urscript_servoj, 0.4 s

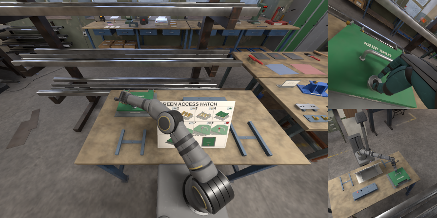R joints -27 66 38 47 -73 61 93, 582 382 78, 6 18 -98, 94 -34 0, 6, tips 12 26 105, 13 52 105, 6 36 63. Torso joints 587. Base. Head 0 49. Camera 18 160 677, 66 0 -75, 0 -100 0
servoj([-0.4737, 1.1508, 0.6578, 0.8163, -1.2796, 1.0573, 1.6235])
rq_move(236)
set_thumb([0.012, 0.026, 0.105])
set_index([0.013, 0.052, 0.105])
set_middle([0.006, 0.036, 0.063])
set_torso([0.587])
set_base([0.000, 0.000, 0.0000])
set_head([0.0002, 0.8515])

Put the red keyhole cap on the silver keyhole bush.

servoj([-0.4632, 1.1215, 0.6637, 0.8350, -1.2693, 1.0681, 1.6156])
rq_move(197)
set_thumb([0.013, 0.015, 0.104])
set_index([0.013, 0.063, 0.105])
set_head([-0.0023, 0.8503])
